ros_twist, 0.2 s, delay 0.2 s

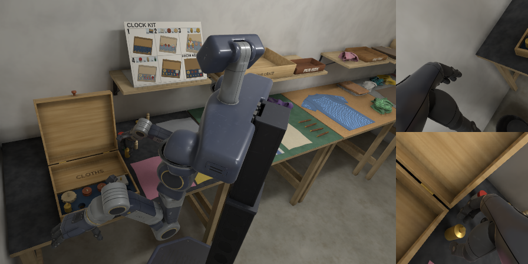R 500 -175 46, -1 0 -100, 88 -47 -1, 42, tips 15 18 124, 23 75 125, 6 76 126, -10 40 66, -22 39 59. L 309 382 194, 0 0 -100, -91 -42 0, 96, tips 15 12 123, 21 -106 124, 4 -106 125, -13 -107 122, -28 -104 102. Base. Camera -90 742 996, 21 -78 -59, -92 -36 15

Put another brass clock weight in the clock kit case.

right_twist: {linear: {x: 0.001, y: -0.001, z: -0.002}, angular: {x: 0.00, y: 0.00, z: 0.00}}
right_gripper: {position: 0.042}
right_thumb: {thumb_x: 0.000, thumb_y: 0.000, thumb_z: 0.000}
right_index: {index_x: 0.000, index_y: 0.000, index_z: 0.000}
right_middle: {middle_x: 0.000, middle_y: 0.000, middle_z: 0.000}
right_ring: {ring_x: 0.000, ring_y: 0.000, ring_z: 0.000}
right_little: {little_x: 0.000, little_y: 0.000, little_z: 0.000}
left_twist: {linear: {x: 0.000, y: 0.000, z: 0.000}, angular: {x: 0.00, y: 0.00, z: 0.00}}
left_gripper: {position: 0.096}
left_thumb: {thumb_x: 0.000, thumb_y: 0.000, thumb_z: 0.000}
left_index: {index_x: 0.000, index_y: 0.000, index_z: 0.000}
left_middle: {middle_x: 0.000, middle_y: 0.000, middle_z: 0.000}
left_ring: {ring_x: 0.000, ring_y: 0.000, ring_z: 0.000}
left_little: {little_x: 0.000, little_y: 0.000, little_z: 0.000}
cmd_vel: {linear: {x: 0.000, y: 0.000}, angular: {z: 0.00}}
